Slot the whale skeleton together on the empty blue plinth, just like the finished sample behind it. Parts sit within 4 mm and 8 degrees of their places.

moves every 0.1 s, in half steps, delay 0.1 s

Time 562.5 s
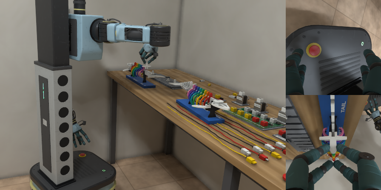C516 R508565667477582552408500460009t518487631i519512630m481507629r481492629e519521562 L412707669548585477556450433112t519566631i519434631m481434631r481566631e361588684

hold
R498500499
R498504499
R498508499
R498510499
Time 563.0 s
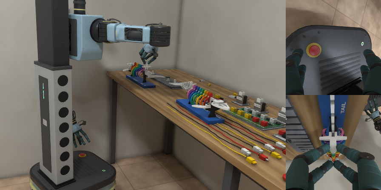C516 R508566667477582552408499460009t518487631i519512630m481507629r481492629e519521562 L412707669548585477556450433112t519566631i519434631m481434631r481566631e361588684

R498512499
R498512499
R497514501
R497514501
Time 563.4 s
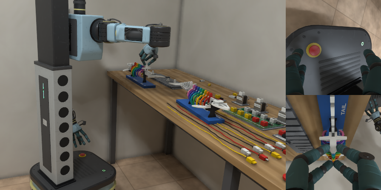C516 R508567667477582552408499460009t518487631i519512630m481507629r481492629e519522562 L412707669548585477556450433112t519566631i519434631m481434631r481566631e361588684

R497514501
R498512499
R498512499
R498512499
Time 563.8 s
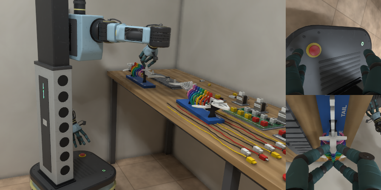C516 R508570667477582552408499460009t518487631i519512630m481507629r481492629e519522562 L412707669548585477556450433112t519566631i519434631m481434631r481566631e361588684

R498512499
hold
hold
hold
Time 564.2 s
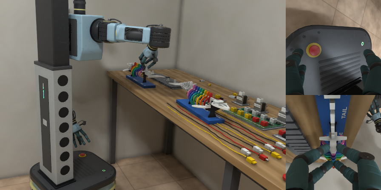C516 R508572667477582552408500460009t518487631i519512630m481507629r481492629e519523562 L412707669548585477556450433112t519566631i519434631m481434631r481566631e361588684

hold
Rt500502499i500497499
Rt500501500i500500499
Rt500498500i500502500m500502500r500498500
Rt500495500i500504500m500505500r500495500
Rt500488500i500511500m500514501r500488501
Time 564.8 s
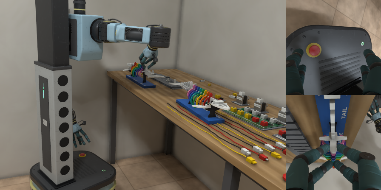C516 R508572667477582552408500460012t518486631i519514630m481508629r481491629e519523562 L412707669548585477556450433112t519566631i519434631m481434631r481566631e361588684

Rt500489500i500511500m500515501r500486501
Rm500513501r500488501
Rm500508501r500492501
hold
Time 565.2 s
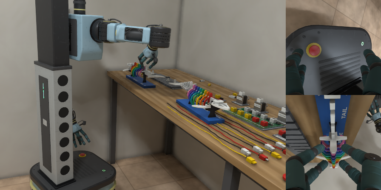C516 R508572667477582552408500460034t518475631i519524631m481522630r481478630e519523562 L412707669548585477556450433112t519566631i519434631m481434631r481566631e361588684

hold
R497494501i500500501
R497484501m500501500
R502464501503500499500
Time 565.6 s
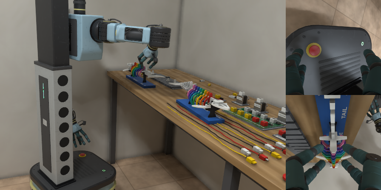C516 R508572667477582552408499460035t518474631i519525631m481525631r481475630e519523562 L412707669548585477556450433112t519566631i519434631m481434631r481566631e361588684

R512440500504500500500
R535442500508500502500
R570466499511500504500
R596504498515500506500
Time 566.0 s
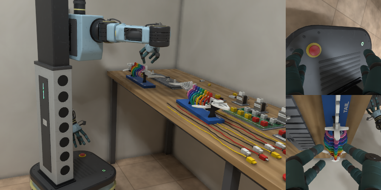C516 R514563667476580555408500460035t518474631i519525631m481525631r481475630e519521561 L412707669548585477555450433112t519566631i519434631m481434631r481566631e361588684

R610532497518500508500
R612548498518500508500
R612554498519500507500
R611556500519502507500
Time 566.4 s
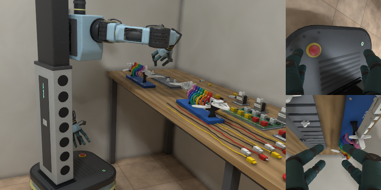C516 R530568667472573562409499459035t518474631i519525631m481525631r481475630e519523561 L412707669548585477556450433112t519566631i519434631m481434631r481566631e361588684

R609556499518502506500e519514534
R596556498514502504500
R577554499511502502500
R549550499506502501500
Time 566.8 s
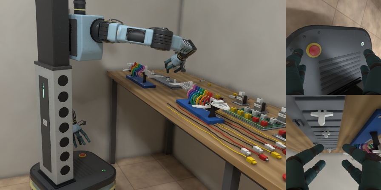C516 R550578667469565569409500459035t518474631i519525631m481525631r481475630e522527569 L412707669548585477556451433112t519566631i519434631m481434631r481566631e361589684

R523540500
R506526501
hold
hold
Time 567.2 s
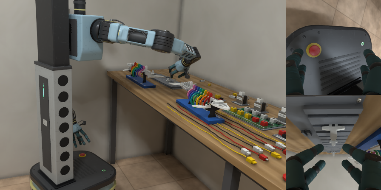C516 R554584667469564571408500460035t518474631i519525631m481525631r481475630e523529571 L412707669548585477556450433112t519566631i519434631m481434631r481566631e361589684

hold
hold
R497510498t500511500i500487499m500489500r500511500
R497522498
R497532498t500512500i500487499m500489500r500511500
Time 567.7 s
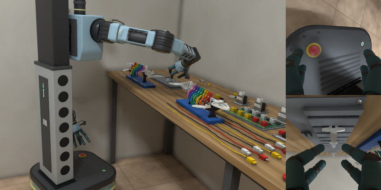C516 R553585667469564570408500460026t518479631i519521631m481522631r481479631e523529571 L412707669548585477556450433112t519566631i519434631m481434631r481566631e361589684

R497532498t500501500i500497500m500498500r500502500
R497522501t500504499i500494498m500494498r500506498
Rt500501500i500499500m500499500r500501500
Rt500505498i500494498m500494498r500505498
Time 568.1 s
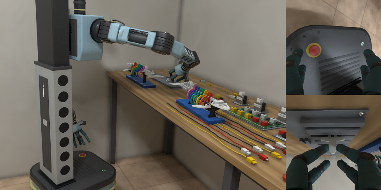C516 R553590667469564571408500460011t518486631i519512630m481513630r481487630e524531572 L412707669548585477556450433112t519566631i519434631m481434631r481566631e361589684

R498498499t500504499r500504499
Ri500494498
hold
Rm500498500
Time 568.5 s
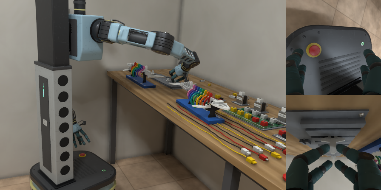C516 R553590667469564570408500460010t518487631i519512631m481510629r481491629e524531572 L412707669548585477556450433112t519566631i519434631m481434631r481566631e361589684

Ri500494498r500501500
Rt500504499
hold
R497488501
R496476500
R494450499
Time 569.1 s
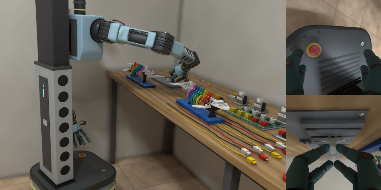C516 R553589667469564570408500460009t518487631i519512631m481508629r481492629e523530572 L412707669548585477556450433112t519566631i519434631m481434631r481566631e361589684

R485430498
R464416498
R440416493
R414428489500498500500
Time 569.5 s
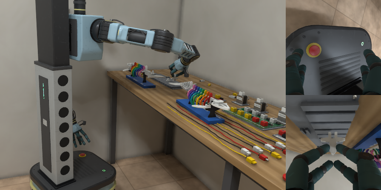C516 R551580666470564571408500460009t518487631i519512631m481508629r481492629e522527568 L412707669548585477556450433112t519566631i519434631m481434631r481566631e361589684

R397442486
R385454486
R384460485
R385462486
